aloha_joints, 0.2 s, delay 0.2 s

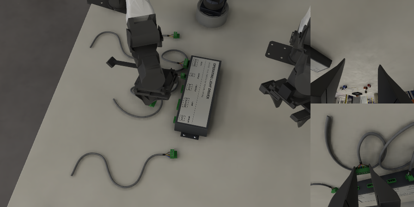R joints 35 27 91 51 76 -53, 387 -60 28, 1 31 -95, -100 1 -1, 29. L joints -3 -7 112 54 81 -34, 351 312 118, 36 -13 -92, 53 85 8, 75. Camera 1117 237 1188, -52 -20 -83, -37 93 1
[-0.047, -0.127, 1.961, 0.946, 1.420, -0.593, 1.00, 0.615, 0.473, 1.592, 0.885, 1.324, -0.923, 0.39]

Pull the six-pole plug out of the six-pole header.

[-0.047, -0.127, 1.961, 0.946, 1.420, -0.593, 1.00, 0.599, 0.468, 1.652, 0.830, 1.294, -0.963, 0.26]
